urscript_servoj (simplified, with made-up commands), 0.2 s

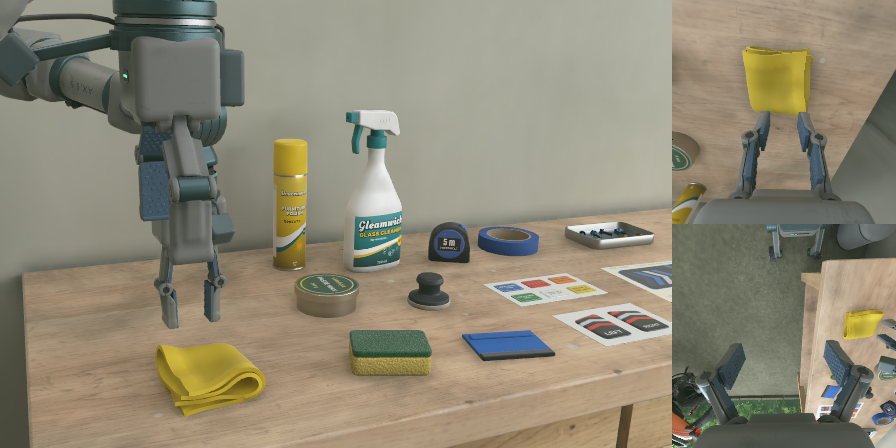R joints 131 30 -97 98 -58 97 -113, 442 -102 1139, 0 0 -100, 0 100 0, 96. L joints 120 38 -115 98 -72 79 -33, 517 187 965, 0 0 -100, -100 -7 0, 36. Torso joints 299. Base. Camera 346 -580 1285, 40 88 -27, 91 -41 3
right: servoj([2.2790, 0.5318, -1.6975, 1.7057, -1.0141, 1.6943, -1.9670])
right: rq_move(0)
left: servoj([2.0901, 0.6625, -2.0038, 1.7048, -1.2500, 1.3809, -0.5675])
left: rq_move(160)
set_torso([0.299])
set_base([0.000, 0.000, 0.0000])

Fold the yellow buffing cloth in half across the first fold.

left: servoj([2.0882, 0.6639, -2.0028, 1.7032, -1.2482, 1.3798, -0.5701])
set_base([0.000, 0.000, -0.0001])
